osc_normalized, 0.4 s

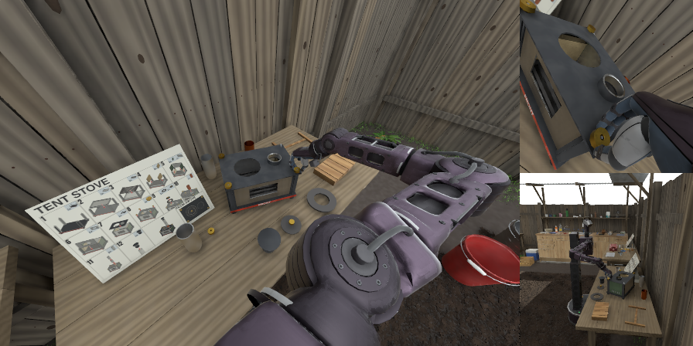R 280 -535 899, 0 0 -100, 98 -17 0, 16, tips 9 25 104, 20 54 105, 6 54 105, -9 36 47, -18 35 43. Base. Head -52 46. Camera 99 -68 1373, 43 -55 -72, -79 -62 0

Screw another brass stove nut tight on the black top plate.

[0.004, 0.000, 0.001, -0.001, -0.002, -0.211, 0.97, 0.002, -0.007, 0.007, -0.002, 0.007, 0.002, -0.004, 0.010, 0.002, 0.000, 0.000, 0.000, 0.000, 0.000, 0.000, 0.000, 0.000, 0.000, 0.000, 0.000]
